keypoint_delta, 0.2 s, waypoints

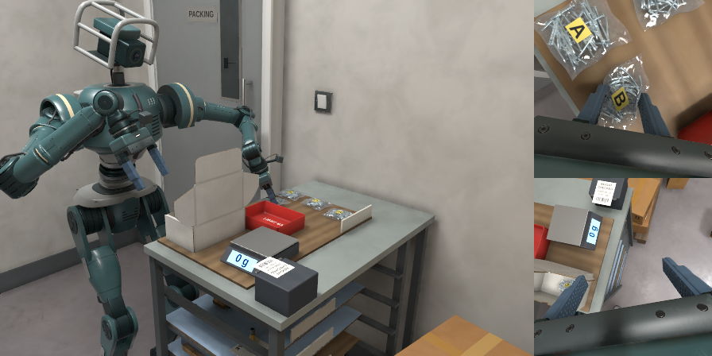R -280 371 1075, 48 86 -14, -27 -1 -96, 110. L 34 638 1616, 41 91 3, 7 0 -100, 48. Base. Camera 664, 0 32 95, 100 -2 0

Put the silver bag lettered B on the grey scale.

R501500500 L500504499499500503500500492 B500500500
